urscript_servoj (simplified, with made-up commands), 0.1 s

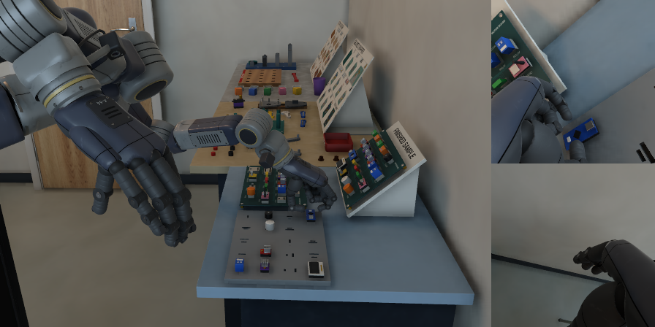R joints -46 100 52 127 -88 -97 -62, 370 -291 1098, 0 0 -100, 94 -34 0, 96, tips 15 -12 123, 21 106 124, 4 106 125, -13 107 122, -28 104 102. L joints 55 43 -73 92 24 -66 28, 571 248 822, 7 0 -100, -100 -4 -7, 15, tips 17 -26 106, 17 -68 108, 6 -43 74, -10 -40 66, -21 -39 60. Torso joints 541. Base. Camera 546 -759 1355, -11 92 -38, 99 11 -3
right: servoj([-0.8010, 1.7473, 0.9108, 2.2088, -1.5328, -1.6908, -1.0753])
right: rq_move(0)
right: set_thumb([0.015, -0.012, 0.123])
right: set_index([0.021, 0.106, 0.124])
right: set_middle([0.004, 0.106, 0.125])
right: set_ring([-0.013, 0.107, 0.122])
right: set_little([-0.028, 0.104, 0.102])
left: servoj([0.9572, 0.7546, -1.2671, 1.6032, 0.4167, -1.1507, 0.4831])
left: rq_move(216)
left: set_thumb([0.017, -0.026, 0.106])
left: set_index([0.017, -0.068, 0.108])
left: set_middle([0.006, -0.043, 0.074])
left: set_ring([-0.010, -0.040, 0.066])
left: set_little([-0.021, -0.039, 0.060])
set_torso([0.541])
set_base([0.000, 0.000, 0.0000])

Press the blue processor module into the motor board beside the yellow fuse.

left: servoj([0.9596, 0.7385, -1.2744, 1.5865, 0.4049, -1.1283, 0.4782])
left: rq_move(225)
left: set_thumb([0.017, -0.030, 0.106])
left: set_index([0.017, -0.064, 0.108])
left: set_little([-0.021, -0.039, 0.059])
